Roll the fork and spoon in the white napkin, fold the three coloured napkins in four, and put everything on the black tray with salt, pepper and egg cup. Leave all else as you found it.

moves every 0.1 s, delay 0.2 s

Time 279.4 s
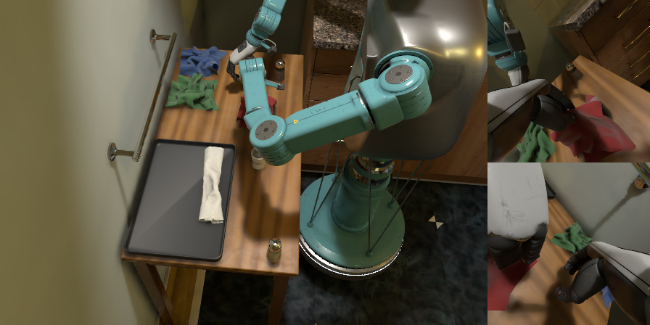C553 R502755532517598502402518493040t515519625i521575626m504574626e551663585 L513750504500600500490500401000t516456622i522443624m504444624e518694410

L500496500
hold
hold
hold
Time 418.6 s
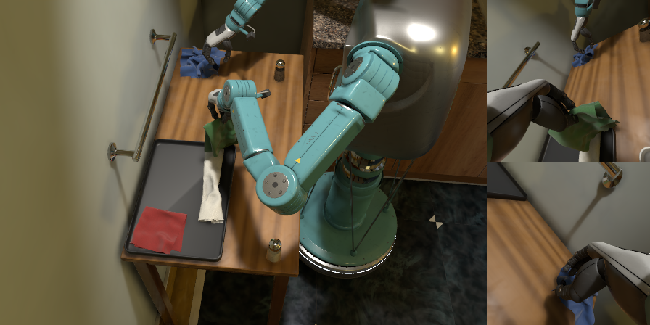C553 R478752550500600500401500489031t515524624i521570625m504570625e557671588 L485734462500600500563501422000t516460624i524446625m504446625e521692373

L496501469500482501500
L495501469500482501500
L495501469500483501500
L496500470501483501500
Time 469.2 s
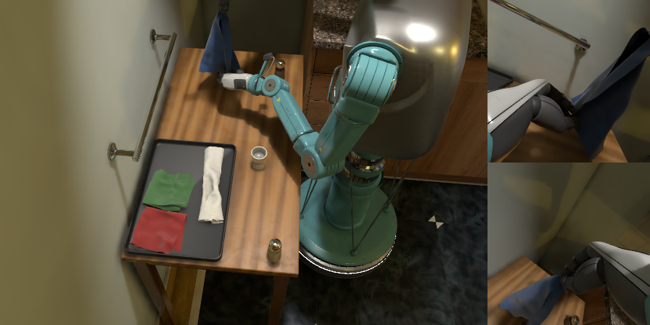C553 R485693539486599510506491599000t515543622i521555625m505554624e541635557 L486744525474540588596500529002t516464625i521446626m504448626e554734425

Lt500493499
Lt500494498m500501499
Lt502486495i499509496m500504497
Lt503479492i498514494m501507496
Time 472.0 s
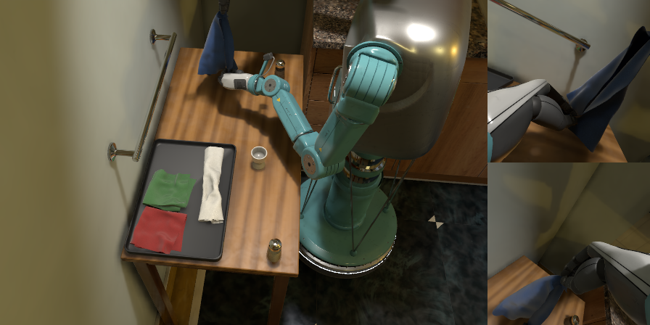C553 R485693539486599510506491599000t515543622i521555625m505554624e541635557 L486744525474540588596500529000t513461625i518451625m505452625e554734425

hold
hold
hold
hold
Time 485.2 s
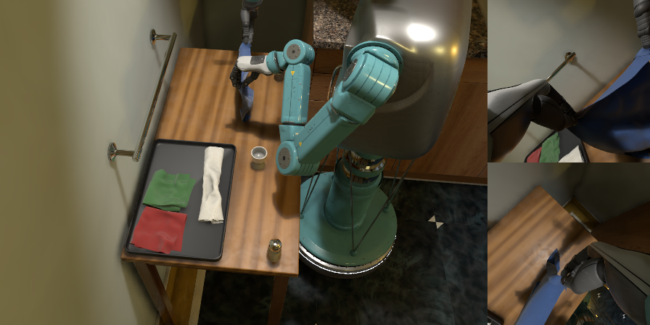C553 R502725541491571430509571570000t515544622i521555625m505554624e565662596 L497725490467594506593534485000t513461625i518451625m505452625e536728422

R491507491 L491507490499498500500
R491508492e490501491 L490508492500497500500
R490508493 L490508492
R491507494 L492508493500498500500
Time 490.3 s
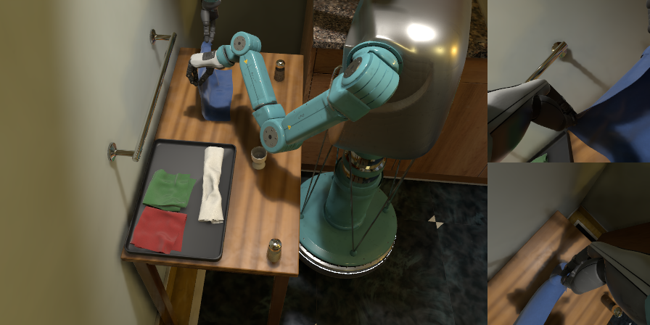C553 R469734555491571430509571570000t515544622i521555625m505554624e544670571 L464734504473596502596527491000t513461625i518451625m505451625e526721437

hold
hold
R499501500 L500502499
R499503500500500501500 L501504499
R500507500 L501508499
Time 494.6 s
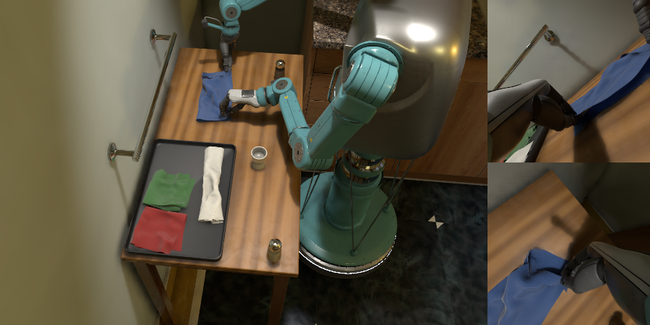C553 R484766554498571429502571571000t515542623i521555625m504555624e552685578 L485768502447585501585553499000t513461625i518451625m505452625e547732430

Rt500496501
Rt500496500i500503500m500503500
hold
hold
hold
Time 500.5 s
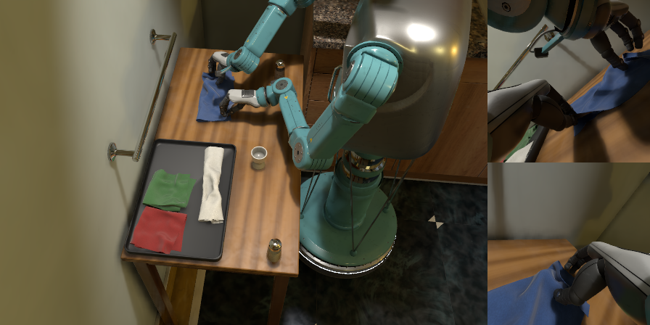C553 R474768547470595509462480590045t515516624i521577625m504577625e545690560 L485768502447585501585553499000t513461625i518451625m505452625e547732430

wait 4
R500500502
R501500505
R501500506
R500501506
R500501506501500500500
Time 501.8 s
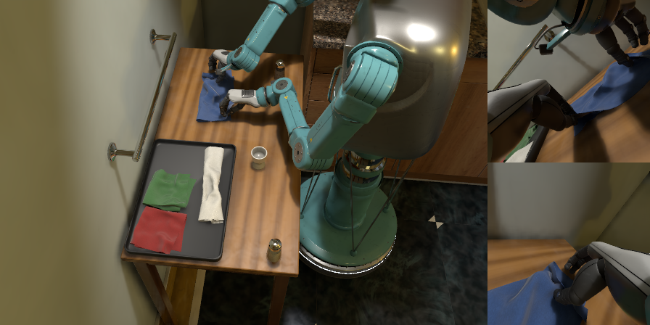C553 R474768550470595510462479590045t515516624i521577625m504577625e546690562 L485768502447585501585553499000t513461625i518451625m505452625e547732430

R501500506
R501500506
R500501506
R500501506
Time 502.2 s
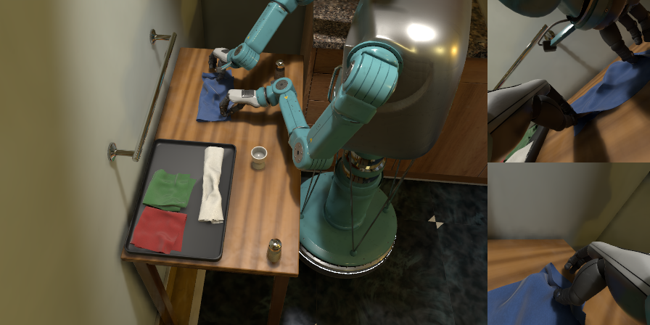C553 R475768553470595510462479590045t515516624i521577625m504577625e546690564 L485768502447585501585553499000t513461625i518451625m505452625e547732430

R500500506
R500500506
R500500506
R500500506
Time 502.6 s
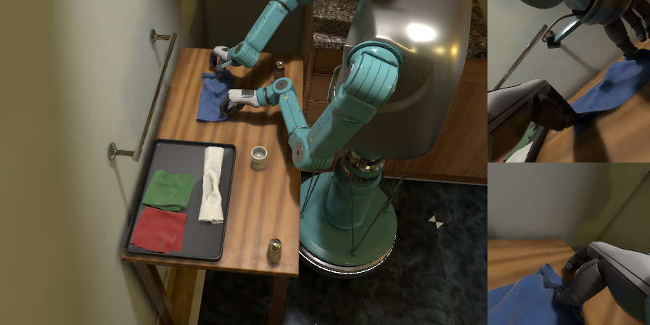C553 R475768555470595510462479590045t515516624i521577625m504577625e547689566 L485768502447585501585553499000t513461625i518451625m505452625e547732430

R500500505
R500500505
R500500506
R500500506
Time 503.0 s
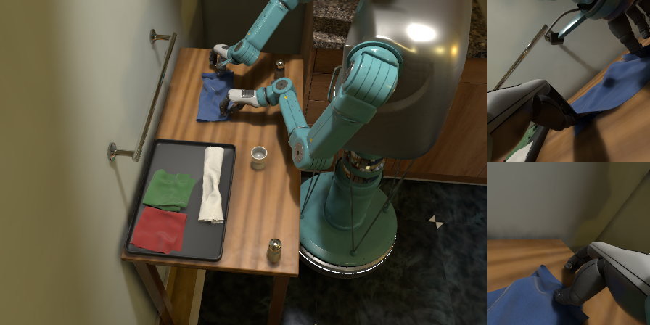C553 R475768558470595509463479590045t515516624i521577625m504577625e548689567 L485768502447585501585553499000t513461625i518451625m505452625e547732430

R500500506
R500500506
R500500507
R500500506e499496503
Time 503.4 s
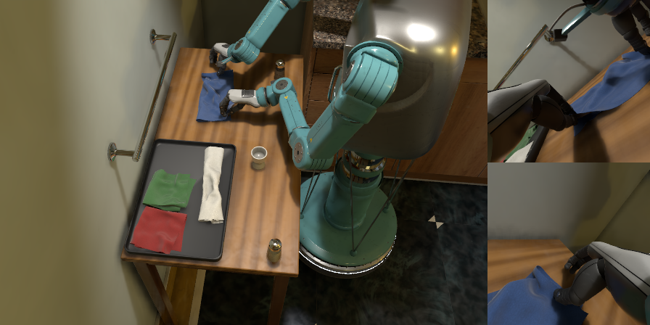C553 R475769560470595509462479590045t515516624i521577625m504577625e548689568 L485768502447585501585553499000t513461625i518451625m505452625e547732430

R500500506
R500500506
R500500506
R500500504
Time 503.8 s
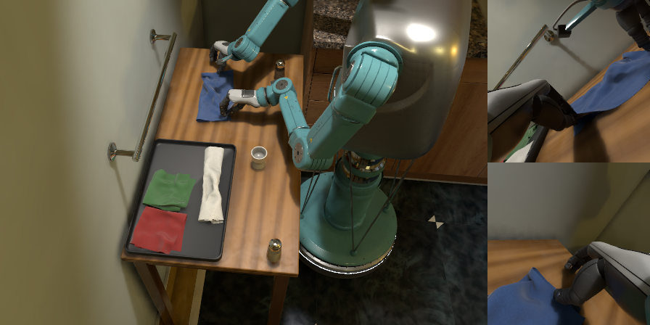C553 R475768563470595509462479590045t515516624i521577625m504577625e548688570 L485768502447585501585553499000t513461625i518451625m505452625e547732430

R500500502
hold
hold
hold
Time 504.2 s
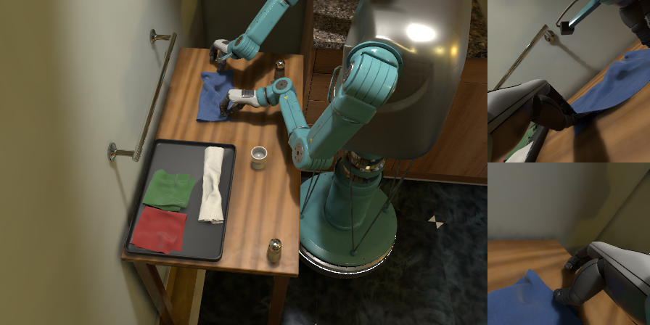C553 R475768564470595510463479590045t515516624i521577625m504577625e549688571 L485768502447585501585553499000t513461625i518451625m505452625e547732430

hold
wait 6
R500499501 Lt504480493i502513495m500505497
Lt503488496i502505498m500500499
R500498502 L501499500t502500499i501491501m499492500
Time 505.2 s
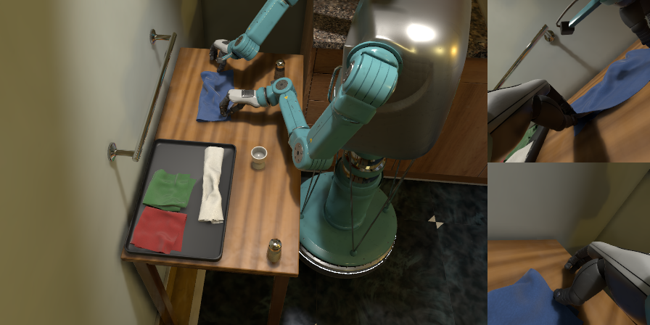C553 R475768564470595510462479590045t515516624i521577625m504577625e549688571 L485768502447585501585553499000t513461625i518451625m505452625e547732430

R500498503 Lt501499500i498494501m500496500
R500498503 L501499500t502505500i499489500m500491500
R500498503 L501499500t502504500i500494499m500496500
R500497503 L501499500t501508500i500492499m500492500
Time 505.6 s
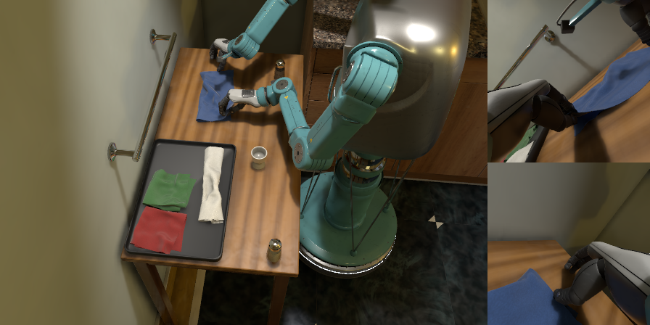C553 R475768565470595510463479590045t515516624i521577625m504577625e549687571 L485768502447585501585553499000t514460624i521447626m504446625e548732430

R501497503 L501499500t500503500i500498500m500498500
R501497503 L502498500t500507500i500494500m500494500
R501495504 L503498499t500503500i500497500m500497500
R502492506 L506497498t500506500i500494500m500494500
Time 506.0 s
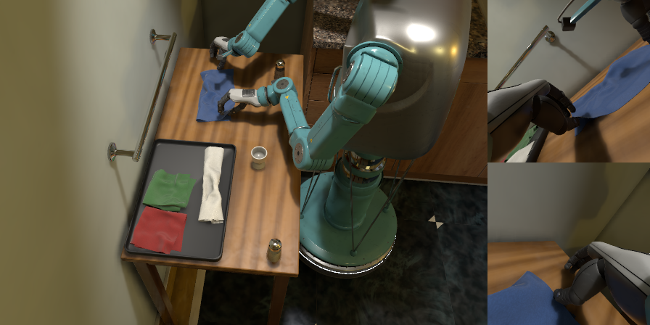C553 R475767566470595509462479590045t515516624i521577625m504577625e549687573 L486767502447585501585553499012t515466624i521439625m504440625e548732430

R503490507 L508496498t500503500i500498500m500497500
R504490507500499500500 L510495498t500505500i500496500m500496500
R504489507500498499500 L510494498500501499500t500503500
R506487509501494497500 L508492499500503497500t500504500i500496500m500496500
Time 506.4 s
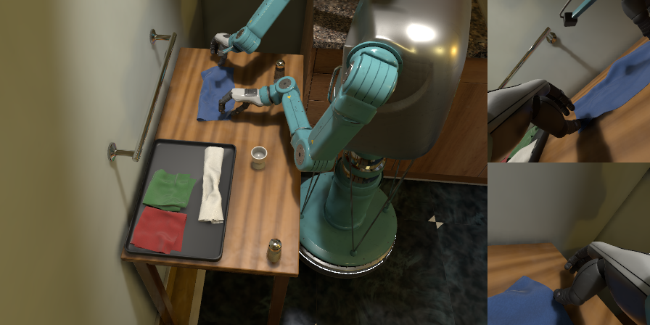C553 R476764569470595510462479590045t515516624i521577625m504577625e551685576 L488766502447585501585553499022t515472624i521434625m504434625e549733429

R509485510501490496500e509481520 L506489501499506495500
R510484512501488495500 L505487502499508494500t500503500i500497500m500497500
R511485512501487495500 L504486503499508494500t500503500i500497500m500497500
R511486511501487495500 L503487503499509494500t500503500
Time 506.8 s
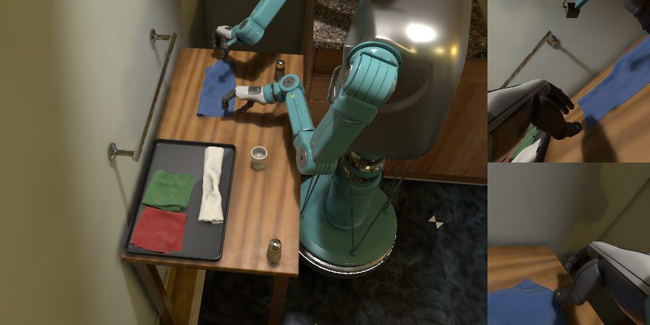C553 R478759572472596508454479587045t515516624i521577625m504577625e553679582 L492763502451587503587549495030t515475624i521431625m504431625e550733426

R511486510501487495500 L502487504499510494500t500503500i500497500m500497500
R511488508502487495500 L499489505499512494500
R511491507502488496500 L496491506498514495500t500503500i500498500m500498500e481494491
R510492507502489496500 L495492508498515495500e479492491
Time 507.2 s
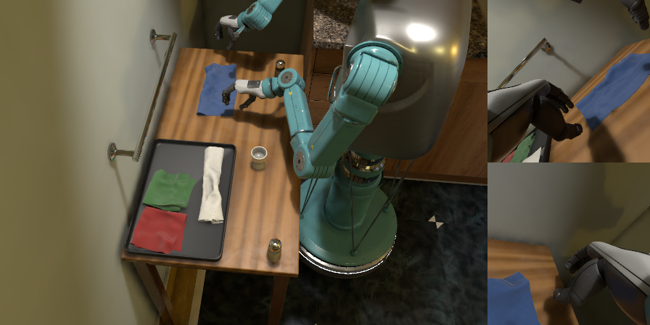C553 R483752576478597505438482576045t515516624i521577625m504577625e560671591 L494757503459591507589541482036t515479624i521428625m504428625e547732423

R510493507502489496500 L494492508498515495500t500502500i500498500m500498500
R510492507502489497500 L494492507498515495500
R510493507502489497500 L495493507498515495500t500502500i500498500m500498500
R510492507503490497500 L495492508498515495500
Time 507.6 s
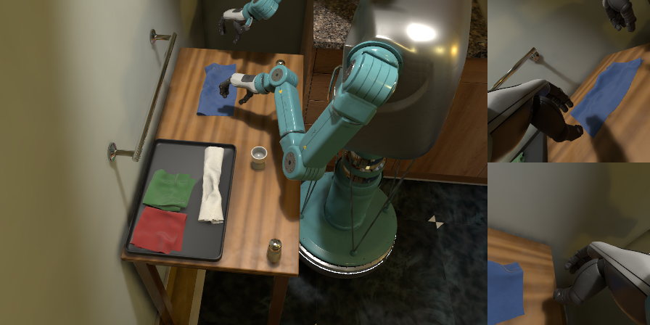C553 R488748580483598505423484562045t515516624i521577625m504577625e567665598 L492754507469594512586533460041t515481624i521425625m504425625e537729418

R510492506503490497500e514494509 L495492508498515495500t500502500i500498500m500498500
R508494505502491497500e515497509 L495493506499512496500m500499500
R506496504501493498500e510497506 L496496504499509497500
Re505496503 L498498502
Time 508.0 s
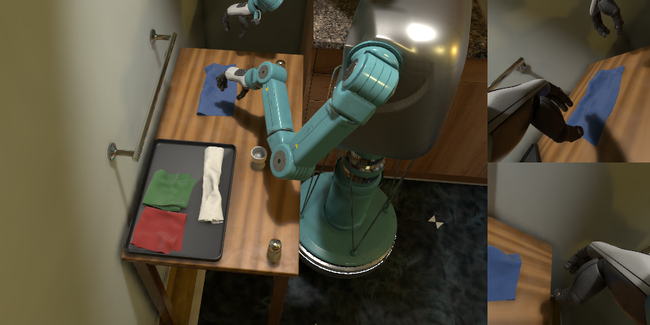C553 R492746582486599506415485551045t515516624i521577625m504577625e572663601 L490751510478596515578527443044t515483624i521423625m504423625e531725417

hold
R500500500
hold
hold
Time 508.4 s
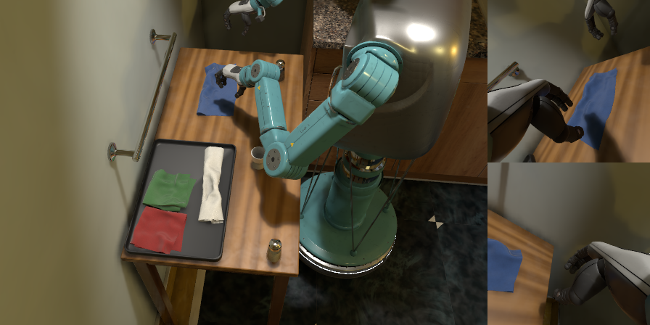C553 R494744583487599506412486545045t515516624i521577625m504577625e575662603 L490750511482597515574524437046t515483624i521423625m504423625e528723417

L499501502500502500500
L498501504499504500500m500499500
L496503507498508499500t500501500
L495505510498511498500
L494507512497514498500
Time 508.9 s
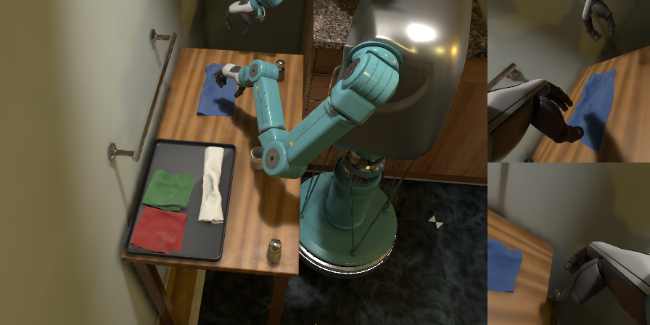C553 R494744583487599507412486545045t515516624i521577625m504577625e574662603 L489750512482597515571523434046t515483624i521423625m504422625e527723417

L493507514496516498500t500501500i500499500m500499500
L492507515496517498500
L492507515497516498500t501502500i500498500
L493507515497516498500
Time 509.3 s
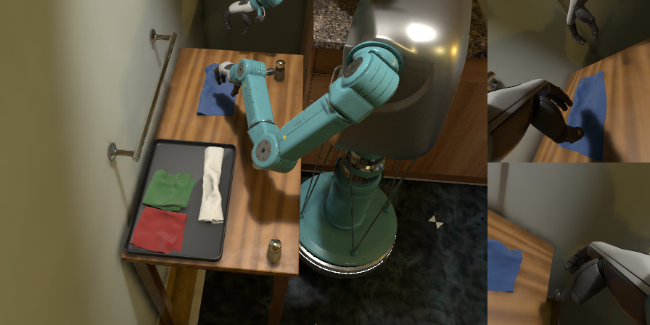C553 R494744583487599507412486545045t515516624i521577625m504577625e574662603 L487753517488598513556518419047t515484624i521422625m504421625e521719419

L493507515497517498500m500499500
L492507515496517497500t500501500
L492507515496516497500
L492508514497516498500
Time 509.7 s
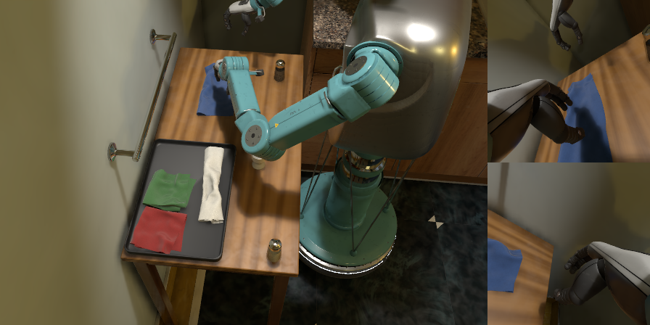C553 R494744583487599507412486545045t515516624i521577625m504577625e574662603 L484756523494599510536512407050t515486624i521421625m504421625e514712425

L493508514497516499500
L494508514497515499500
L496510513497514499500
L497512511498513499500
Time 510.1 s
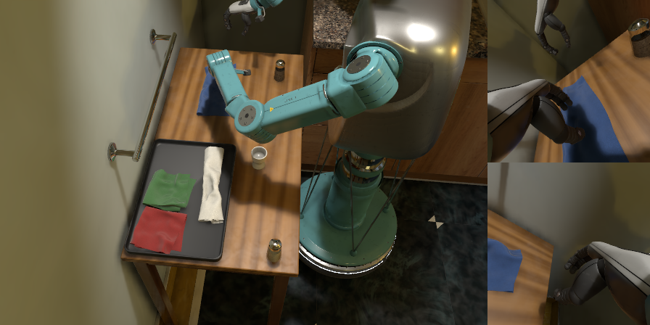C553 R494744583487599507412486545045t515516624i521577625m504577625e574662603 L481759529498600506514506401051t515486624i521421625m504420625e509706435

L497512510498511500500
L497512507498507501500
L498512504499505501500
L499512502
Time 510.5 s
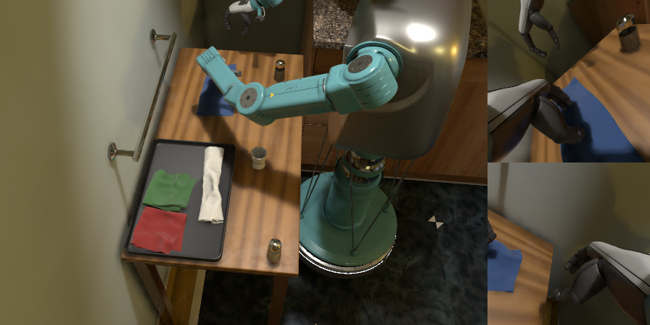C553 R494744583487599507412486545045t515516624i521577625m504577625e574662603 L479764534500600503497503400051t515486624i521421625m504420625e510702447

L500510501
L500507500
L500504500e499497502
L500502500e498496501
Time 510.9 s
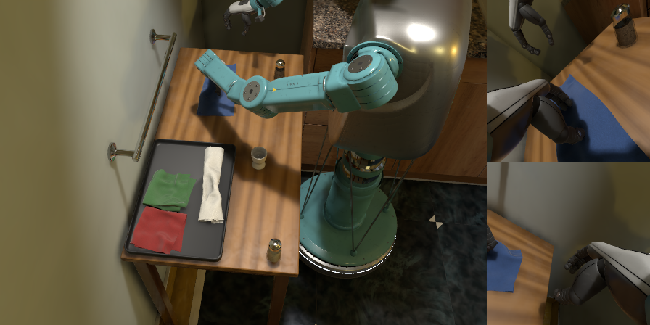C553 R494745583487599507412486545045t515516624i521577625m504577625e574662603 L479769534500600502493502400051t515486624i521421625m504420625e512701452

Le499498500
hold
hold
L500501500
L500505500
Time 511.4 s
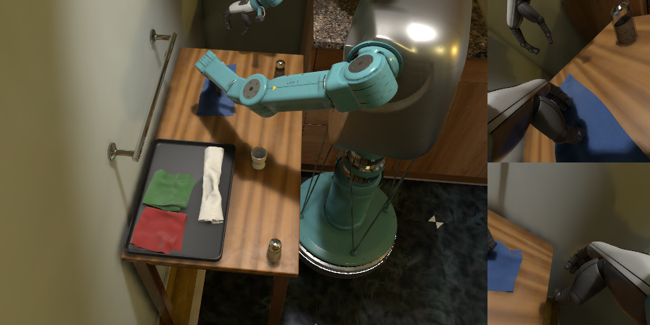C553 R494745583487599506412486545045t515516624i521577625m504577625e574662603 L479770534500600502494502400051t515486624i521421625m504420625e512701453

L501508500
L501507500
L500506500
hold
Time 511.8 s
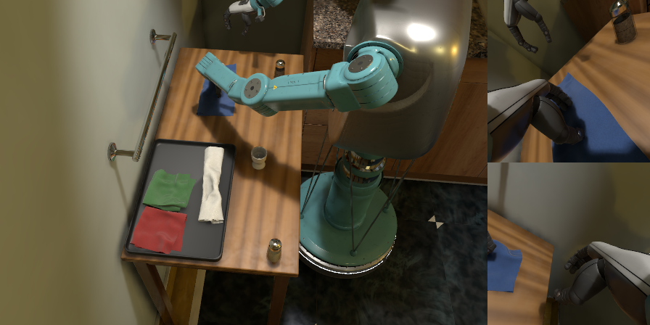C553 R494744583487599507412486545045t515516624i521577625m504577625e574662603 L479771535500600502494502400051t515487624i521421625m504420625e513701454

L500505499
L500504498
hold
Lt500494500i500502500m500501500
